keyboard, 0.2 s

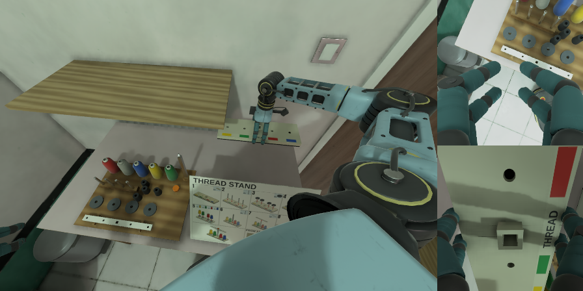R 175 509 479, 0 100 1, -13 1 -99, 112, tips 19 -64 131, 19 64 131, -19 64 131, -19 -64 131. L -508 435 57, -13 87 48, 97 0 26, 21, tips 19 19 131, 19 -19 131, -19 -19 131, -19 19 131. Base. Head -30 52. Camera 738, 0 79 61, 100 0 0

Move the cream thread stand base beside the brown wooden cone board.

R> a6 r36 s29 q1 x14
